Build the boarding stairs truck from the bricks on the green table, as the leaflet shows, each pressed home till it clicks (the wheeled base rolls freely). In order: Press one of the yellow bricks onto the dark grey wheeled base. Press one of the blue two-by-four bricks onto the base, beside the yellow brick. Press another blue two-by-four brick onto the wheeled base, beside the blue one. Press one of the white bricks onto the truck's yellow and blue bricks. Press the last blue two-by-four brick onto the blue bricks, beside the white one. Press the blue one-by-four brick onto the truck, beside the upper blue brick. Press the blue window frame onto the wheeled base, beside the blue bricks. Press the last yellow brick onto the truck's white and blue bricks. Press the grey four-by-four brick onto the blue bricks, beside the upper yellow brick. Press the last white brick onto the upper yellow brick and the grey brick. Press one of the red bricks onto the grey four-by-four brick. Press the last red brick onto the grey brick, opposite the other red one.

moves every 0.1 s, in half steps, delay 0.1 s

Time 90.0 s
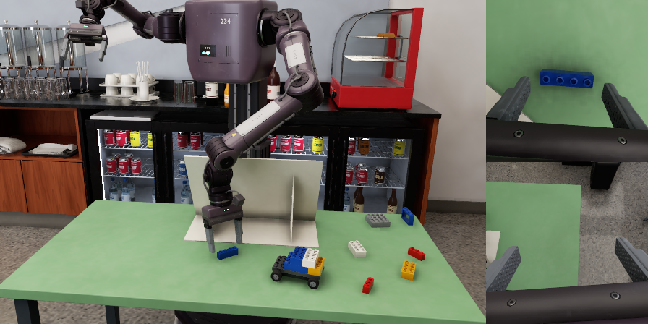C518 R368532613499575434400496497110e399504723 L490662530510598486417501444083e543548547

L503514500
L503506500
hold
hold
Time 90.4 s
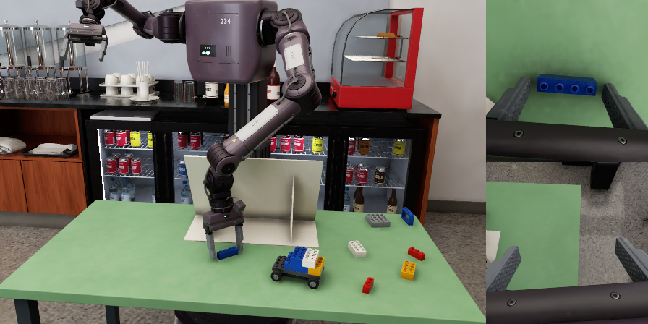C518 R368532613499575434400496497110e399504723 L490664530510598486417500444083e542549548

L503500500500498500469
hold
L502498501
hold
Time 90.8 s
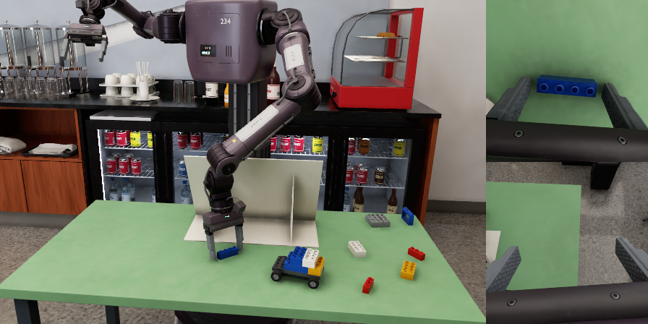C518 R368532613499575434400496497110e399504723 L490664530510598486418501443076e542549548

hold
hold
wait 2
L503482500
L506462499500498500500
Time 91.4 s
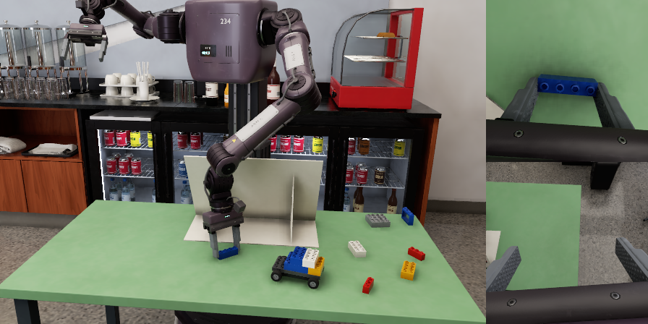C518 R368532613499575434400496497110e399504723 L490664530511598486418501443062e543549548

L515444491500490500500
L531434484500482500500
L554430469500472500500
L575432456500464500500
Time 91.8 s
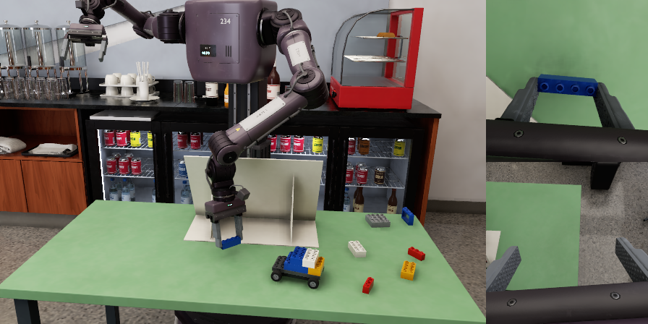C518 R368532613499575434400496497110e399504723 L495651527512598486423500436062e552543545

L587440450502462501500
L593450447502464501500e560460500
L589466449500466500500
L583480452500468500500
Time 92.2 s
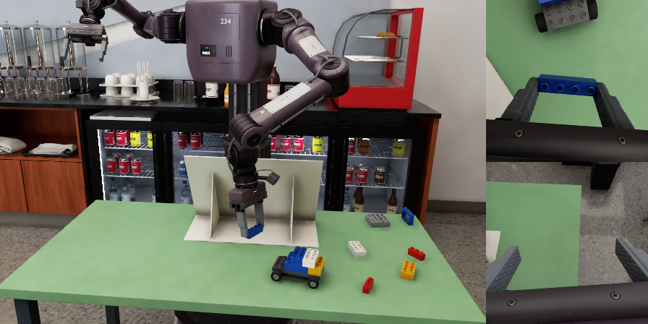C518 R368532613499575434400496497110e399504723 L514639516514599490444500417062e566535546

L573492459500472500500
L560504464498478499500
L546518473498482499500
L532526483500486500500
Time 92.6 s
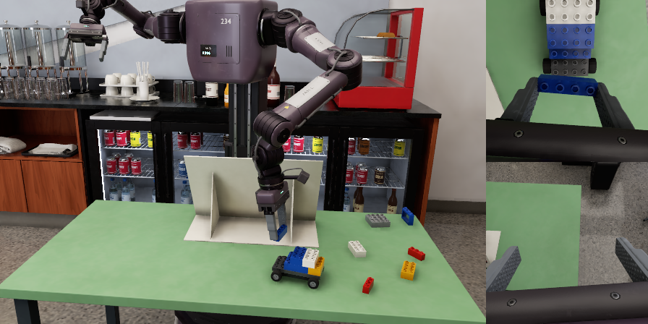C518 R368532613499575434400496497110e399504723 L528639507516598493462500408062e571533547

L516524493
L507520498500498500500
hold
L502502501
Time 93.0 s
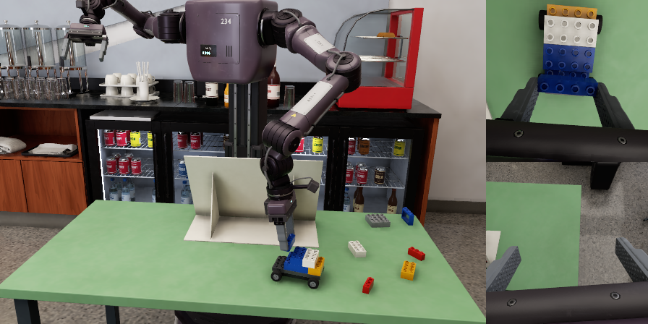C518 R368532613499575434400496497110e399504723 L532644505517598495466501406062e569535548

hold
hold
L503504503
L503510503498498499500
L502518501
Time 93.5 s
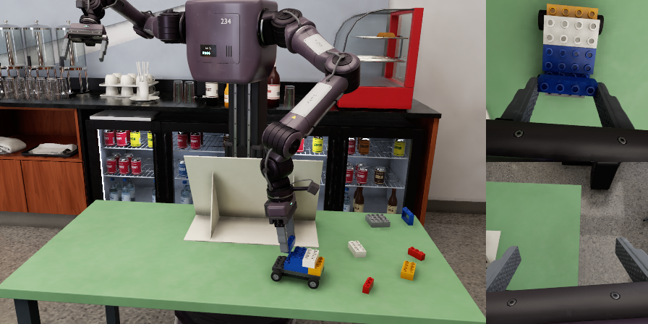C518 R368532613499575434400496497110e399504723 L532645505517598494467500406062e569535548

L502522501500498500500
L503520500
L503514500
L503510500
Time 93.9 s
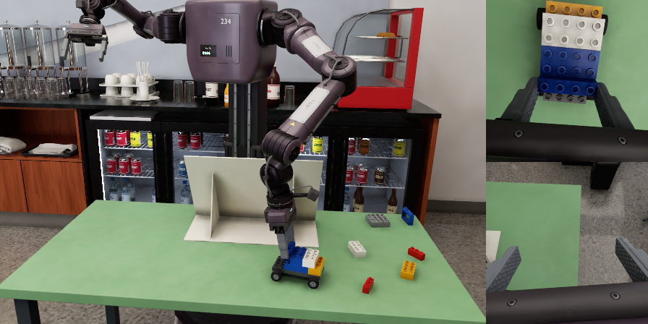C518 R368532613499575434400496497110e399504723 L532649505517598495468500405062e567538548

L502506501
L502504501
L502506501
L500508503
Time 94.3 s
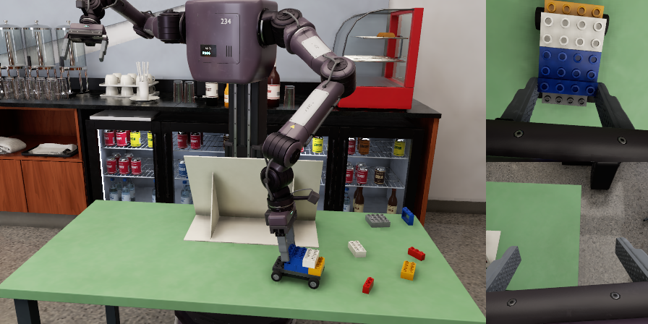C518 R368532613499575434400496497110e399504723 L532651505517598495468500405062e566538548

L500510503
L502514501
L502516501
L502514501
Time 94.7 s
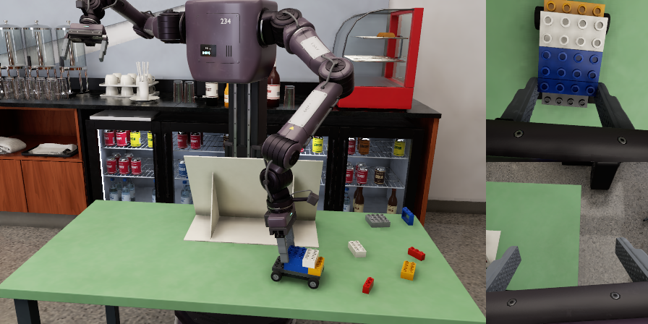C518 R368532613499575434400496497110e399504723 L532652505517598495468500405062e565539548

hold
L504514501
hold
hold
